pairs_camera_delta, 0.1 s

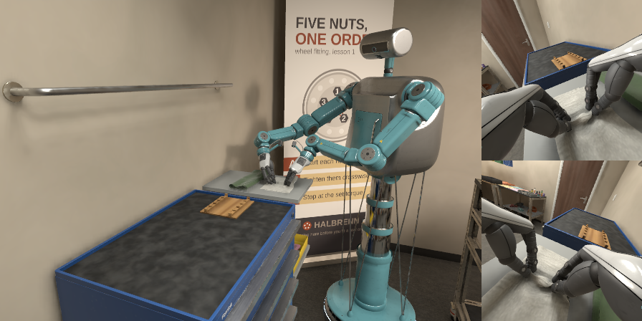R 153 96 1489, 40 91 8, -40 26 -88, 0, tips 15 38 125, 21 49 125, 3 50 125. L 217 103 1465, -38 83 42, 40 -26 88, 0, tips 14 -39 125, 21 -51 126, 5 -52 124. Base. Camera 1439, -1 -97 -24

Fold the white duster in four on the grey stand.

R: position x=+1 y=+3 z=+6 rotation rx=+5.2 ry=+0.7 rz=-2.2 thumb thumb_x=+1 thumb_y=+5 thumb_z=-2 index index_x=+0 index_y=+3 index_z=-1 middle middle_x=+1 middle_y=+4 middle_z=+0 | L: position x=+1 y=+3 z=+4 rotation rx=+4.7 ry=+0.7 rz=-2.2 thumb thumb_x=+2 thumb_y=-3 thumb_z=-2 index index_x=+1 index_y=-3 index_z=+0 middle middle_x=-1 middle_y=-3 middle_z=+0 | base forward=+0 left=+0 turn_left=+0.0
